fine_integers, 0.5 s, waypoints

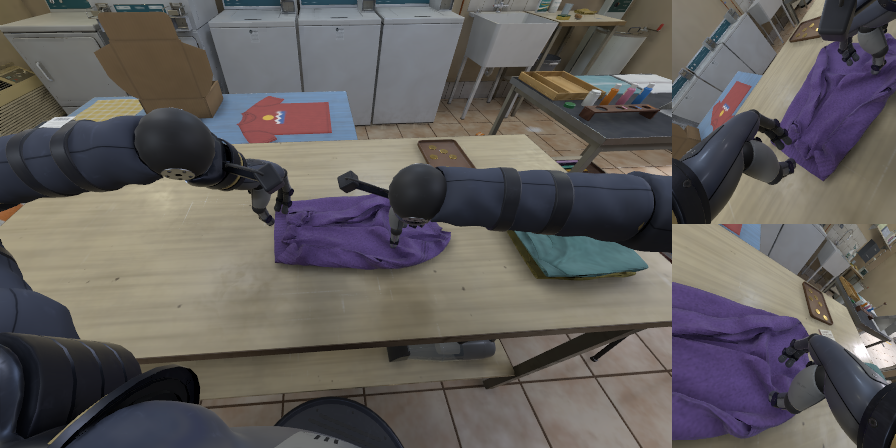R 492 7 903, 0 0 -100, 100 -8 0, 47, tips 15 16 125, 24 78 125, 6 78 125, -10 41 66, -21 39 60. L 406 237 969, 0 0 -100, -99 12 0, 21, tips 15 -29 124, 23 -65 125, 6 -65 125, -10 -40 66, -22 -39 59. Base. Head 18 48. Camera 125 25 1307, 64 21 -74, 31 -95 0
49167,737,90261,23127,21250,-15,4680,1472,1585,12467,2360,7776,12525,649,7753,12523,-978,4053,6576,-2140,3904,5978,40616,23686,96853,-20875,23459,32,2070,1478,-2899,12398,2318,-6481,12497,617,-6458,12481,-987,-3992,6598,-2158,-3881,5948,0,0,0,3157,8369

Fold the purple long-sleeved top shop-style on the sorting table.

49136,796,88016,23129,21257,-34,4688,1482,1602,12468,2357,7783,12523,646,7760,12519,-980,4056,6591,-2073,3926,5935,40635,23664,96808,-20880,23461,41,2054,1476,-2907,12399,2314,-6468,12494,619,-6451,12484,-989,-3996,6596,-2139,-3876,5955,-1,0,-3,3141,8369
